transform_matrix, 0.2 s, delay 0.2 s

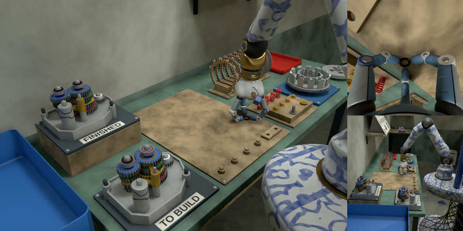R 455 -7 -1, 1 0 -100, 79 61 1, 29, tips 0 -21 132, 20 12 132, -20 12 132. Base. Camera -231 552 528, 79 -34 -51, -42 -91 -3
matrix: -0.611 0.791 0.010 0.455 0.791 0.611 0.002 -0.007 -0.005 0.009 -1.000 -0.001; gripper: 0.029; thumb: 0.000 -0.021 0.132; index: 0.020 0.012 0.132; middle: -0.020 0.012 0.132
base: 0.000 0.000 0.000

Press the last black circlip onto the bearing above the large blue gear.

matrix: -0.611 0.791 0.010 0.455 0.791 0.611 0.002 -0.007 -0.005 0.008 -1.000 -0.002; gripper: 0.018; thumb: 0.000 -0.017 0.132; index: 0.014 0.008 0.132; middle: -0.014 0.008 0.132
